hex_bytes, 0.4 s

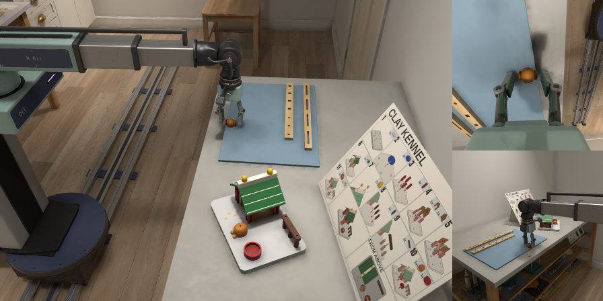R -15 795 1063, -2 100 -7, -96 0 28, 50. Camera 826, -3 66 75, 100 4 0

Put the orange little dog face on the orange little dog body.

7FE809818800800800AF0
